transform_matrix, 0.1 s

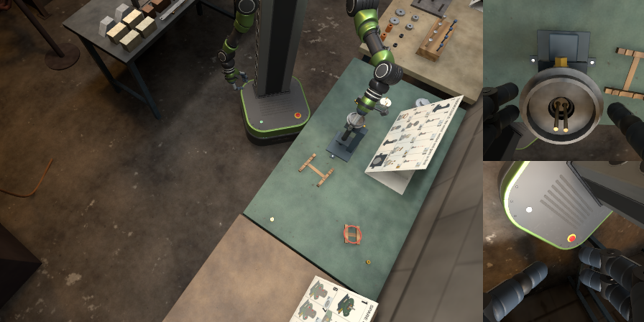R 100 -253 645, -4 54 -84, -72 57 40, 29, tips 0 -24 145, 12 23 147, -12 23 146. L 646 137 984, 0 0 -100, 65 -76 0, 83, tips 0 51 146, 12 -50 147, -12 -50 147. Base. Camera 1197 -442 2042, -40 6 -92, 18 98 -2
right matrix: -0.690 -0.722 -0.042 0.100 -0.625 0.567 0.537 -0.253 -0.364 0.397 -0.843 0.645; gripper: 0.029; thumb: 0.000 -0.024 0.145; index: 0.012 0.023 0.147; middle: -0.012 0.023 0.146
left matrix: 0.757 0.653 -0.003 0.646 0.653 -0.757 -0.003 0.137 -0.004 0.000 -1.000 0.984; gripper: 0.083; thumb: 0.000 0.051 0.146; index: 0.012 -0.050 0.147; middle: -0.012 -0.050 0.147
base: 0.000 0.000 0.000

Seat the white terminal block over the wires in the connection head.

right matrix: -0.690 -0.722 -0.042 0.100 -0.626 0.567 0.536 -0.253 -0.363 0.396 -0.843 0.644; index: 0.012 0.023 0.146
left matrix: 0.757 0.653 -0.003 0.646 0.653 -0.757 -0.002 0.136 -0.004 0.000 -1.000 0.993; index: 0.012 -0.050 0.146; middle: -0.012 -0.049 0.147
